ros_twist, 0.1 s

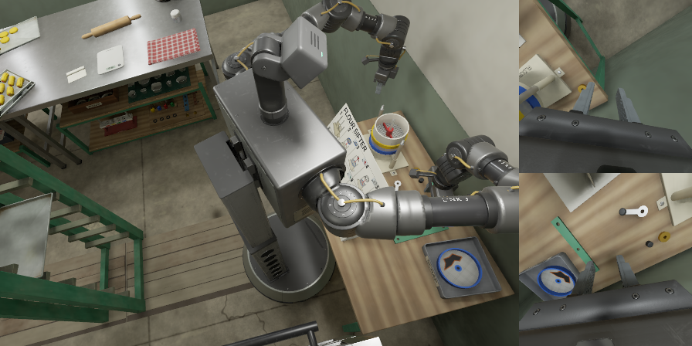R 463 -270 141, 0 0 -100, 55 84 0, 40. L 651 216 133, 0 0 -100, 87 50 0, 40. Base. Camera -109 -432 1154, 10 48 -87, 87 -46 -15

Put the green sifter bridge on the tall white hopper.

right_twist: {linear: {x: -0.070, y: -0.162, z: -0.143}, angular: {x: 0.00, y: 0.02, z: 0.71}}
right_gripper: {position: 0.040}
left_twist: {linear: {x: 0.000, y: 0.000, z: 0.000}, angular: {x: 0.00, y: 0.00, z: 0.00}}
left_gripper: {position: 0.040}
cmd_vel: {linear: {x: 0.000, y: 0.000}, angular: {z: 0.00}}
